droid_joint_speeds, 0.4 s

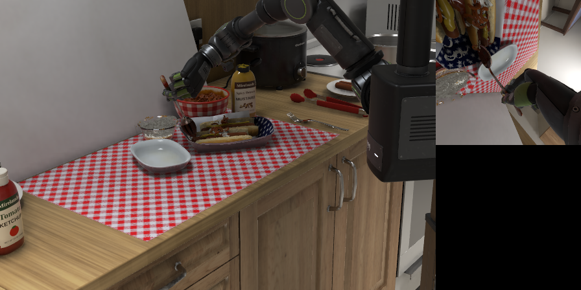R joints 146 17 -48 87 80 -68 148, 532 -432 156, 90 -24 -37, 7 90 -42, 0, tips 16 42 113, 25 59 112, 7 56 113, -12 46 63, -26 44 58. Torso joints 777. Camera 566 1370 712, -8 -93 -36, -100 10 -2

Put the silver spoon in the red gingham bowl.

[0.09, 0.06, 0.04, 0.11, 0.11, 0.01, 0.00, 1.00, 0.002, 0.005, 0.000, 0.000, 0.000, 0.000, 0.000, -0.004, -0.001, 0.000, 0.000, -0.003, 0.002, 0.000, -0.002, 0.000]
